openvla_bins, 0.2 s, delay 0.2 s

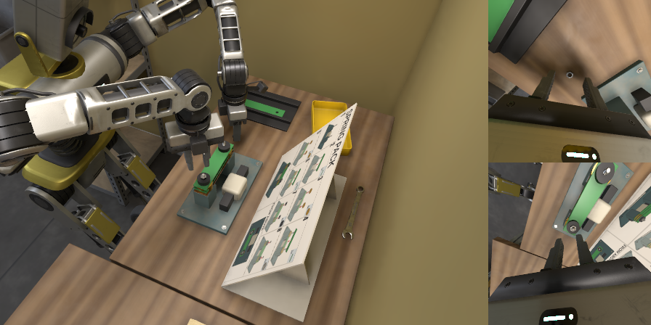R -104 0 829, -3 63 78, 95 -22 22, 25. L -28 -98 1098, -2 63 78, 20 76 -62, 54. Base. Camera 823, 2 -63 -78

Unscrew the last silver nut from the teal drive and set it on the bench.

129 127 129 128 133 134 59 129 120 122 127 155 162 126 128 128 128
